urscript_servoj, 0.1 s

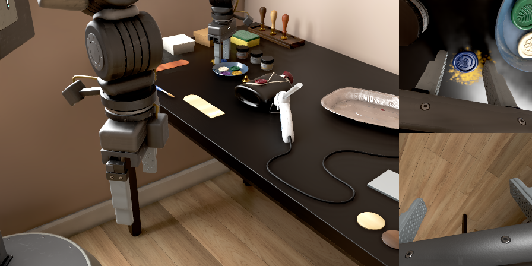R joints 120 39 -128 88 -73 23 135, 564 -386 203, 0 0 -100, 0 100 0, 110. L joints 91 53 -122 56 -64 18 77, 537 603 12, 0 0 -100, -34 -94 0, 48. Torso joints 660. Camera 761 -927 614, -17 85 -50, 98 19 -2
servoj([2.0934, 0.6883, -2.2296, 1.5402, -1.2741, 0.4049, 2.3509]) # right
rq_move(0) # right
servoj([1.5887, 0.9199, -2.1303, 0.9730, -1.1120, 0.3056, 1.3464]) # left
rq_move(145) # left
set_torso([0.660])

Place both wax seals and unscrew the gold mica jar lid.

servoj([2.0916, 0.6846, -2.2300, 1.5355, -1.2742, 0.4066, 2.3500]) # right
servoj([1.5773, 0.9103, -2.1314, 0.9555, -1.1049, 0.3135, 1.3431]) # left
rq_move(198) # left
